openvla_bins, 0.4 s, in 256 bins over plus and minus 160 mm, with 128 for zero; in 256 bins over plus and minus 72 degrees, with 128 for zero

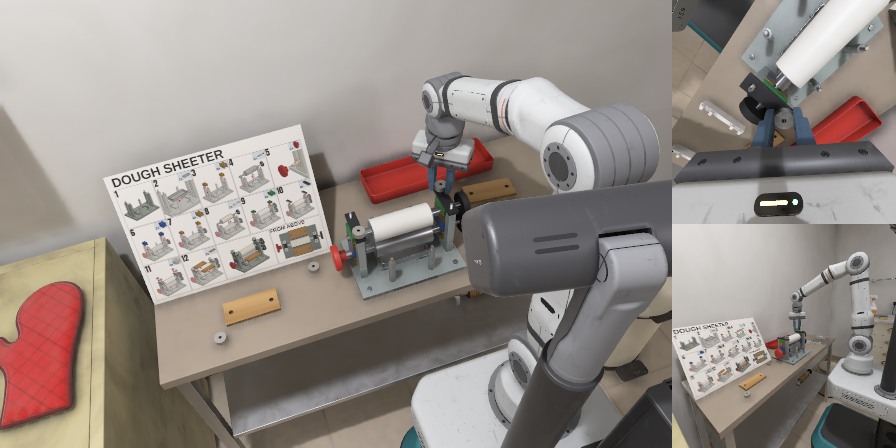R 219 -81 1067, 11 65 75, -90 -25 35, 23. Base. Camera 1697, -10 -65 -75

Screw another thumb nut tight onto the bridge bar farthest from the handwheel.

128 128 128 136 183 192 0 128 128 128
